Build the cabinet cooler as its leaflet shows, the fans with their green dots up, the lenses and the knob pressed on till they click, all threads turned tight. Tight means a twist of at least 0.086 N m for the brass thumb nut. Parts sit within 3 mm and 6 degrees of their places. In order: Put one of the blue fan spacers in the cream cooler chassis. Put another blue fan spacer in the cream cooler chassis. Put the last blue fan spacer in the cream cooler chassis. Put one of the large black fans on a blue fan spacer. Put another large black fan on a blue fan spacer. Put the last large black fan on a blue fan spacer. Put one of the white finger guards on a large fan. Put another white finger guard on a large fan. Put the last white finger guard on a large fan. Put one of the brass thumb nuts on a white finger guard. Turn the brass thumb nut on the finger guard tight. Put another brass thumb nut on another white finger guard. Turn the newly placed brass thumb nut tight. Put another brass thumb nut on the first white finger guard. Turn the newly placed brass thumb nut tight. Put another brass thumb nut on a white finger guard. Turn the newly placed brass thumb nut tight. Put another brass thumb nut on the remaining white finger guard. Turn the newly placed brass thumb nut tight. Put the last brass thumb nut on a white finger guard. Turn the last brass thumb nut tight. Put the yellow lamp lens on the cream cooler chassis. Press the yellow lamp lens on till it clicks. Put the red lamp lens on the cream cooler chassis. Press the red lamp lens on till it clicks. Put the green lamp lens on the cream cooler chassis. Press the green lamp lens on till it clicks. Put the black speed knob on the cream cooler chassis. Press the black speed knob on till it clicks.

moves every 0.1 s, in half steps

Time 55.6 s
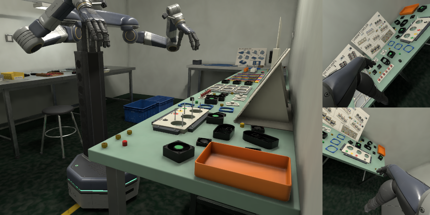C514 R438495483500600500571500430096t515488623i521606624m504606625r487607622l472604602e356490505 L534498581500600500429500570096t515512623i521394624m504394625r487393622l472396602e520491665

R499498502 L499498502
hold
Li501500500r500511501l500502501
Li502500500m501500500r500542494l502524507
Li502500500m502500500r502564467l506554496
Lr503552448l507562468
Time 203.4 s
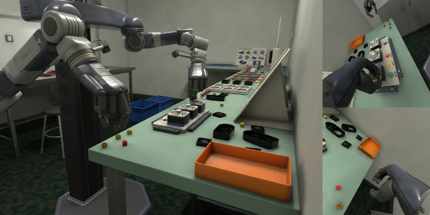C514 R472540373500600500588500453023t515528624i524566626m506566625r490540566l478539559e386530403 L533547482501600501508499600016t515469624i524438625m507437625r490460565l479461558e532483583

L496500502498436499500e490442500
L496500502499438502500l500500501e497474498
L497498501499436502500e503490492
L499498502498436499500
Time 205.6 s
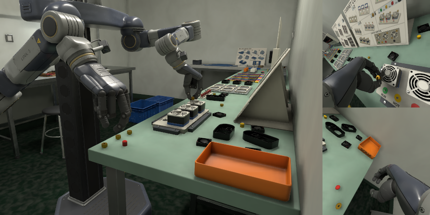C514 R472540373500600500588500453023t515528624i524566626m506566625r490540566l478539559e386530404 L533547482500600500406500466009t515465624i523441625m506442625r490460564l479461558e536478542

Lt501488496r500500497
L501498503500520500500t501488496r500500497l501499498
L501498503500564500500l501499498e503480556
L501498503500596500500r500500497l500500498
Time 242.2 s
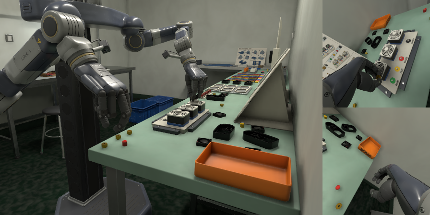C514 R472540373500600500588500453023t515528624i524566626m506566625r490540566l478539559e386530404 L533548482500600500460500592005t517463624i524441626m505444624r490459557l478459551e532475581

L499500502500562500500t499484494i497512495r500498499
L501498503500562500500t499487495i498511496m501503498e502556518
L502498501500564500500e507592512
L499498502500560500500t498487495e507600497
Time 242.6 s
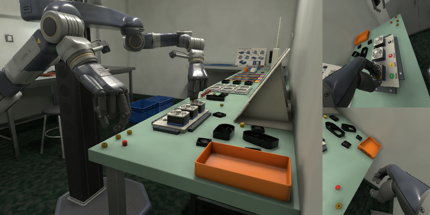C514 R472540373500600500588500453023t515528624i524566626m506566625r490540566l478539559e386530404 L534548482500600500507500600006t517464624i525442625m506444624r490457556l478458551e532486585

L498498503498538499500t498486495m500504499
hold
L497498501500502500500t499485495i497511496
Lt499486495
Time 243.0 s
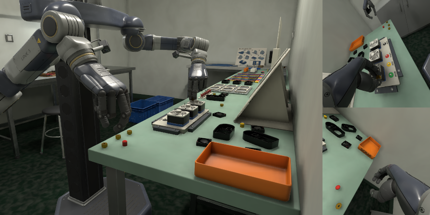C514 R472540373500600500588500453023t515528624i524566626m506566625r490540566l478539559e386530404 L533547482500600500518500598006t516464624i525442625m506444625r490457556l478458551e532494584

L499498502i497510496
L499498502500506500500t499487495m500503498e501516496
L501498503501542498500i497509497e505552475
L501500503501580498500i498509497
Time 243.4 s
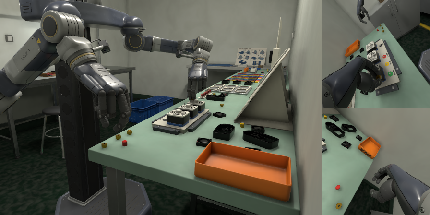C514 R472540373500600500588500453023t515528624i524566626m506566625r490540566l478539559e386530404 L533547482501600500539500592006t517463624i524441626m506443624r490457556l478458551e532499582

L500500500502600501500t498487495i498511496m500504498
L500498500502604501500t498486495i498512495m500505498e524500408
L499498502500572500500t498485494i497513495
L499498502500528500500
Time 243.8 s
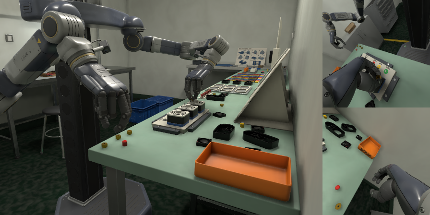C514 R472540372500600500588500453023t515528624i524566626m506566625r490540566l478539559e386530404 L534548482500600500584500554006t517464624i524442625m506444624r490457556l478458551e536502566

Lt498484494
hold
L498498503t497484494
hold
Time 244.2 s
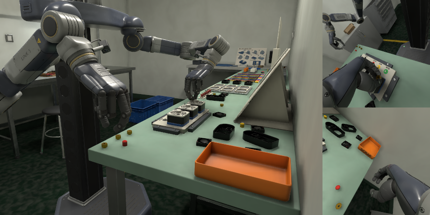C514 R472540373500600500588500453023t515528624i524566626m506566625r490540566l478539559e386530404 L534548482500600500585500553006t517464624i524441625m506444624r490457556l478458551e537502565

L498498503500518500500
L499498502501560498500e507488440
L500498500501596498500
L500498500500608500500t496486495i498511496m500503499e501468395
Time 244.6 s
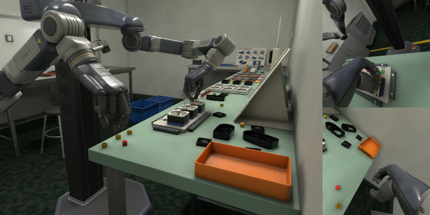C514 R472540373500600500588500453023t515528624i524566626m506566625r490540566l478539559e386530404 L534548481500600500600500505006t517463624i524441626m506444624r490457556l478458551e538501554

L499498502500592500500i498512496e497458416
L501498503500550500500t496485495m500503499
L499498504
Lt496486495
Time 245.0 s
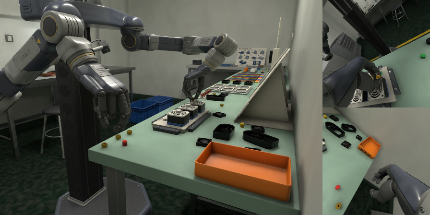C514 R472540373500600500588500453023t515528624i524566626m506566625r490540566l478539559e386530404 L534547481500600500596500473005t517463624i524441626m506444624r490457556l478458551e537495543

Lt495488495m500502499
Lt496490496i498510496
Lt498496499i499504499m500501500
Lt500501500i500499500m500499500
Lt500501500i500498500m500498500
Lt500503500i500497500m500496500
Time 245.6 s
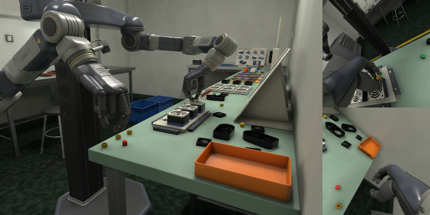C514 R472540373500600500588500453023t515528624i524566626m506566625r490540566l478539559e386530404 L534547481500600500596500473008t517465624i524440626m505444625r490457556l478458551e537495543

Lt500503500i500497500m500496500
Li500497500m500496500
Lt500501500
L499498502500498500500
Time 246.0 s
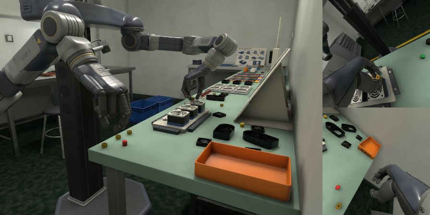C514 R472540373500600500588500453023t515528624i524566626m506566625r490540566l478539559e386530404 L534547482500600500596500473015t517468624i524436626m505440624r490457556l478458551e537495543

L499500502500462500500e504500529
L498500503498418499500t499500500r500501502l500501501
L500500507498396499500t499501500i500501500m501499501r500503504l501503503e502516603
L499498504498390499500t498501500r500502506l501502505
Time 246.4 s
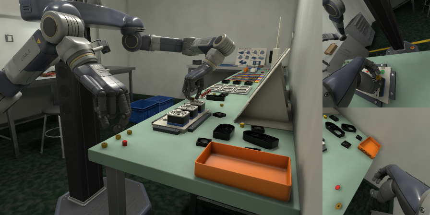C514 R472540373500600500588500453023t515528624i524566626m506566625r490540566l478539559e386530404 L534548482501600500597499523016t516468624i524436626m506439625r490458558l478460552e538497557

L498498503499390502500r500501504l500501503e486504609
L499498502497390501500i499501499m500499500l500500502
L499498502497394501500r500500502l500500502e477480591
L497496501497400501500e479452570
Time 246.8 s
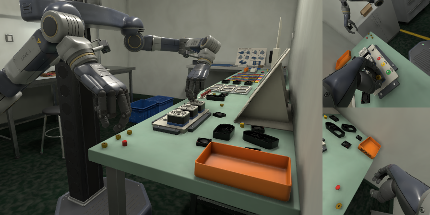C514 R472540373500600500588500453023t515528624i524566626m506566625r490540566l478539559e386530403 L534548482500600501549499587016t515469624i524438625m506437625r490459562l478461556e534495578

L496498502498410499500r500500502e483432546
L501500503498424499500r500500503l501500503e487426523
L499500502497434501500
L499500502500438500500e495448497
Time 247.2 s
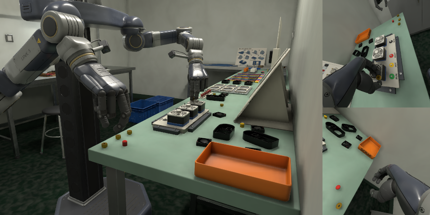C514 R472540373500600500588500453023t515528624i524566626m506566625r490540566l478539559e386530404 L533548482500600500491500600016t515469624i523437625m506438625r490459566l478461559e531480584

L496500502500436500500e503492492
L494500501500434500500e511526483
L498498499498432499500
L500496500498424499500
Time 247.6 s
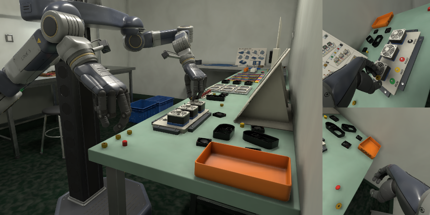C514 R472540373500600500588500453023t515528624i524566626m506566625r490540566l478539559e386530404 L533548482500600501445500584016t515469624i523437625m506437625r490460566l479461560e533481581

L500498500498412499500e523502424
L498498499500404500500
L497498501500396500500e519510383
L497500501500390500500
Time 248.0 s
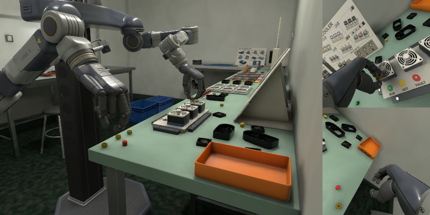C514 R472540373500600500588500453023t515528624i524566626m506566625r490540566l478539559e386530403 L533547482500600499404500527016t515469624i523437625m506437625r490460566l479461560e538482561

L496502502503390499500e500502379
L495502504503412499500e488474400
L496498502503454499500
hold
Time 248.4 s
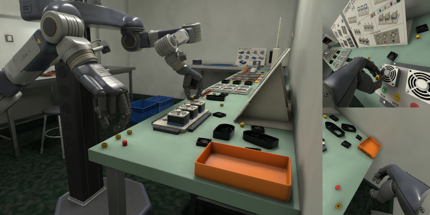C514 R472540372500600500588500453023t515528624i524566626m506566625r490540566l478539559e386530404 L533548482501600500406501466016t515469624i523437625m506437625r490460566l479461560e537481542

hold
hold
hold
hold
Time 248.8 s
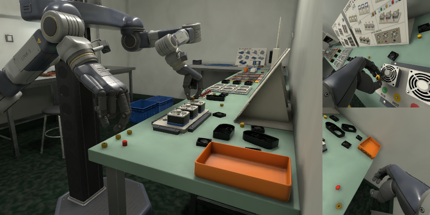C514 R472540373500600500588500453023t515528624i524566626m506566625r490540566l478539559e386530404 L532548482500600500406500466016t515469624i523437625m506437625r490460566l479461560e537481542

L497498501
L497500501
hold
hold
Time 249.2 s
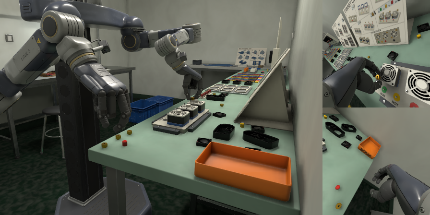C514 R472540373500600500588500453023t515528624i524566626m506566625r490540566l478539559e386530404 L532548482500600500406500466016t515469624i523437625m506437625r490460566l479461560e537481542

hold
L501498503e498490499
Lt500497500i500503500m500504500e497480498
Lt500496500i500504500m500505500
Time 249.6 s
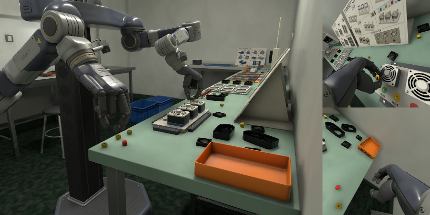C514 R472540373500600500588500453023t515528624i524566626m506566625r490540566l478539559e386530404 L532548482500600500406500466014t515468624i523438625m506439625r490460566l479461560e536479541

Lt500496500m500505500
Lt500496500i500499500m500500499
L499500502t500495498i500502499m500503498r500500499l500500499
Lt501487496i499506498m500507497r500500497l501500497
Lt502480492i498511496m499512495
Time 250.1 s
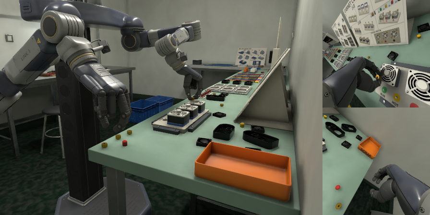C514 R472540373500600500588500453023t515528624i524566626m506566625r490540566l478539559e386530404 L532548482500600500406500466009t515464624i524440625m506440625r490460565l479461559e536478541

Lr500500497
L499498502498508499500t502481492i498510497m499512495r500500497l501500497
L501498503500546500500t501487495i499506498m500508497
L501498503500586500500t501488496r500500497e504472580
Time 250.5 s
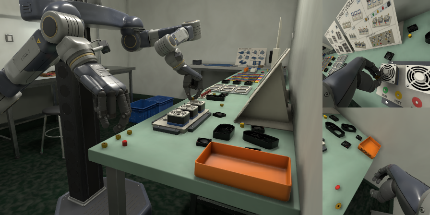C514 R472540372500600500588500453023t515528624i524566626m506566625r490540566l478539559e386530404 L533548481500600501401500490006t516463624i523442624m506442625r491460561l480461555e537478545

L501498503500604500500r500500497l500500498
L501498503500602500500t500486495i499506498l500500498e492482608
L499496502498564499500t497485494i499508497r499499497
L497496501498522499500t495485494i499509497l500499498
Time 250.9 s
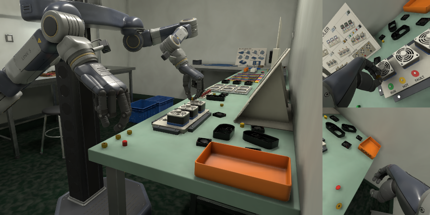C514 R472540373500600500588500453023t515528624i524566626m506566625r490540566l478539559e386530404 L533548482501600500412501547005t521462623i524440625m506445624r490459558l479461553e536473564

Lt494484493i498511496m500505497
Lt493482493i498512496r500499499
Lt495487495i498509497m500504498l500499500
Lt498496498i500503499m500501499l500500501
Lt500501500i500499500m500499500r500501500
Lt500502500i500498500m500498500l500501500
Lt500502500i500497500m500497500
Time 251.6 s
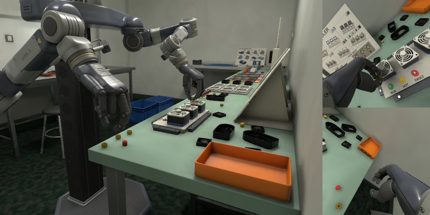C514 R472540373500600500588500453023t515528624i524566626m506566625r490540566l478539559e386530403 L533548482501600500412501547007t521464623i524439625m505444624r490459557l478460552e535473565

L498498499i500498500
Lt499501500i500499500
Li500501500
L499500502499492502500i500502500
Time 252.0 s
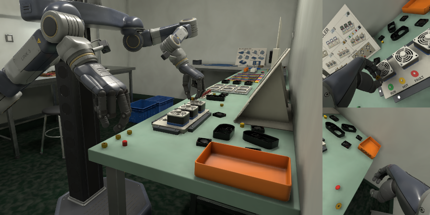C514 R472540373500600500588500453023t515528624i524566626m506566625r490540566l478539559e386530404 L533547482501600500412501547011t521465623i524437625m505441624r490460557l478460552e535473565

L499500502499454502500
L497500501500412500500m501500500e510516403
L497500501500394500500e503518386
L496500502501398498500e495512400
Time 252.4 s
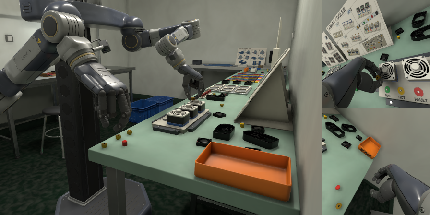C514 R472540373500600500588500453023t515528624i524566626m506566625r490540566l478539559e386530404 L533548481500600499400500504011t520465624i524439625m506440625r490460557l478460552e537476549

L496500502503436499500
Le495498475
L497498505500496500500m499503499
Lt495499501i500504500m501500500r500500509l501501508
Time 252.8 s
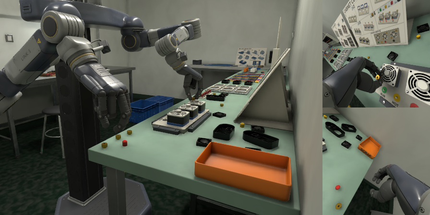C514 R472540373500600500588500453023t515528624i524566626m506566625r490540566l478539559e386530404 L532548482500600500406500466011t520465623i524439625m506439625r490460557l478460552e536476541

Lt495498501i499500500m500499500
Li499500500
L499500502t499497499i499503499m500502499
Lt500489496i499509498m500507498r500500498l500499498
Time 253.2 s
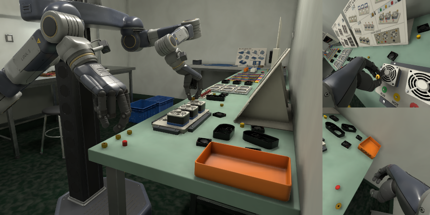C514 R472540373500600500588500453023t515528624i524566626m506566625r490540566l478539559e386530404 L532548481500600500406500466010t516464624i524438626m506439625r490460566l479461560e536476541

Lt501483493i499512496m500510496r500500497l501500497
L501500503500508500500t501487495i499509497m500507497
L501498503500546500500t501487495i498509497m500507497r500500497l501499497
L501498503500586500500r500500497l501500497e505478581
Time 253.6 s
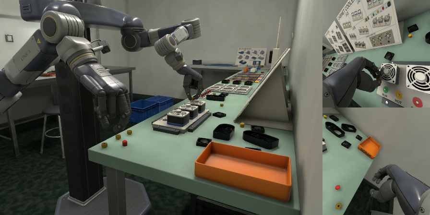C514 R472540372500600500588500453023t515528624i524566626m506566625r490540566l478539559e386530404 L533548482500600500401500490007t516463624i524441625m506441624r490460562l479461556e536476545

L501498503500606500500m499506498e498472603
L501498503500602500500r500500497l500500498
L500496500498562499500t498487495l500500498
L498496499498522499500t496485495i499510497r500499497
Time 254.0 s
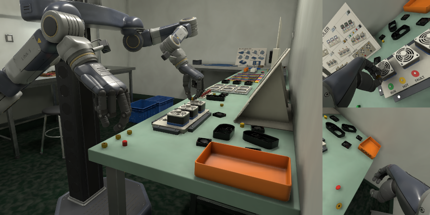C514 R472540373500600500588500453023t515528624i524566626m506566625r490540566l478539559e386530404 L533548482501600500411500546005t521462623i523440625m505445623r490460559l479461553e535472564

Lt495483494i498512496l500499498
Lt494481492i498513495m501503498
Lt496486495i498510497m500503499
Lt498495498i500503499m500501499l500501501
Lt500501500i500499500m500499500r500500501l500501501
Lt500503500i500498500m500498500
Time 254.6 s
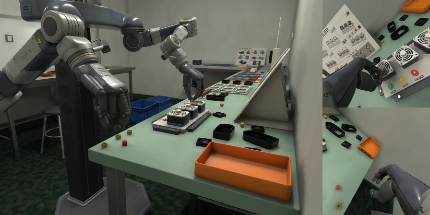C514 R472540373500600500588500453023t515528624i524566626m506566625r490540566l478539559e386530404 L533548482501600500412501547006t521463624i524439626m505445623r491459557l479461552e535472565

Lt500503500i500497500m500496500
Lt499503500i500497500
Li500498500m500497500
Lm500498500
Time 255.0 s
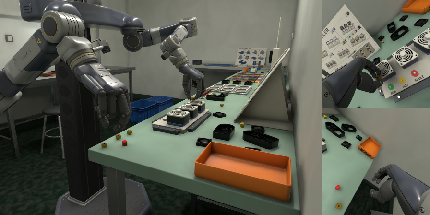C514 R472540373500600500588500453023t515528624i524566626m506566625r490540566l478539559e386530404 L533547482501600500412501547013t521466624i524436626m505441624r491459558l479461553e535472565

hold
Le507532507
Lm500501500e512566515
Le508580513
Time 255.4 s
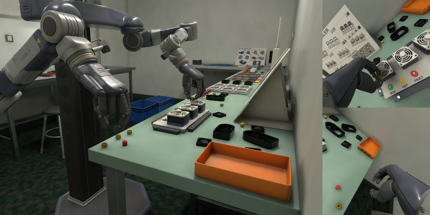C514 R472540373500600500588500453023t515528624i524566626m506566625r490540566l478539559e386530404 L533547481501600500412501547014t521467624i524436626m505440624r491459558l479461553e537479566

Le505584511
Le500586510
Le497582505
L498502503500500500500e491582499
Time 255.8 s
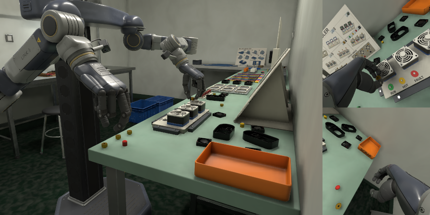C514 R472540373500600500588500453023t515528624i524566626m506566625r490540566l478539559e386530404 L533547482501600500412501547013t521467624i524436626m505440624r491459558l479461553e537497568

Le488582497
Le483578493
Le479576488
R498500503500498500500 L499496502t499503500i500498500m500497500r500500501l501500501e478568485
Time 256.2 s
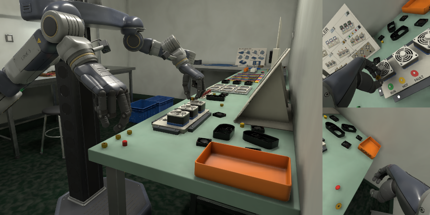C514 R472540373500600500588500453023t515528624i524566626m506566625r490540566l478539559e386530404 L533548482500600500412500547013t521467624i524436626m505440624r491459558l479461553e533515567

R489504519500488500500 L499482504t497504501m501495501r500500502l500500502e493526493
R480508537500476500500 L503466509t496504500m501495501l500499504e507484500
R473512547500468500500 L513464531t496503500r499500504l500500504e504480527
R472514549500466500500 L525470556t497502500r499500504l500500502e491490557
